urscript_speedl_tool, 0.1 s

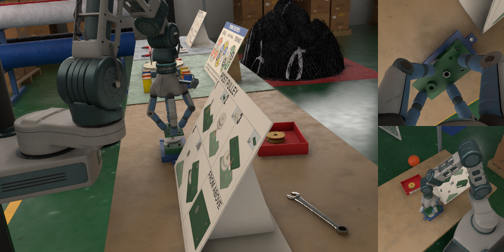R -80 385 1071, 0 100 0, -99 0 -14, 36, tips 0 -27 156, 53 0 157, 0 27 156, -53 0 157. Base. Camera 471, -3 35 94, 100 8 0

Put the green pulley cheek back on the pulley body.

speedl(in_tool([0.043, 0.010, 0.001, 0.00, 0.00, 0.00]), a=5)
rq_move(222)
set_thumb([0.000, 0.000, 0.000])
set_index([0.000, 0.000, 0.000])
set_middle([0.000, 0.000, 0.000])
set_ring([0.000, 0.000, 0.000])
set_base([0.000, 0.000, 0.00])
